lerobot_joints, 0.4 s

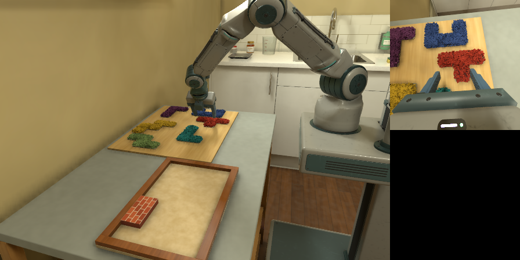R joints -39 48 -43 106 -4 38 99, 558 -54 62, 1 -54 -84, -100 -2 -1, 73. Torso joints 496. Base. Camera 222 1031 469, 31 -87 -39, -95 -32 -2
{"j1.pos": -39.0, "j2.pos": 48.0, "j3.pos": -42.6, "j4.pos": 106.2, "j5.pos": -4.1, "j6.pos": 37.9, "j7.pos": 98.9, "grip.pos": 66, "t1.pos": 496.3, "forward.pos": 0.0, "left.pos": 0.0, "turn_left.pos": 0.0}

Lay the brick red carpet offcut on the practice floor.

{"j1.pos": -39.7, "j2.pos": 47.8, "j3.pos": -42.8, "j4.pos": 108.1, "j5.pos": -4.1, "j6.pos": 36.5, "j7.pos": 99.3, "grip.pos": 66, "t1.pos": 496.3, "forward.pos": -0.1, "left.pos": 0.0, "turn_left.pos": 0.0}
